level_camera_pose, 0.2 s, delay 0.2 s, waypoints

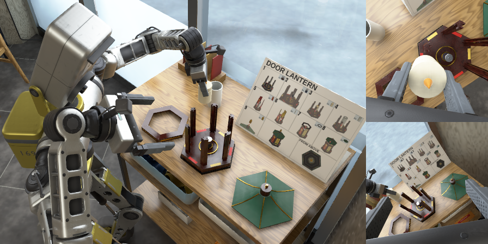R -63 585 532, 75 48 45, 39 24 -89, 110. L 67 868 954, 25 97 -1, -4 1 -100, 46. Base. Camera 1133, -1 74 67, 100 1 0
R484646383575548545539524411110 L517717489525597499496501400046 B500500500

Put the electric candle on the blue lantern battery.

L521724470526597495483500402037
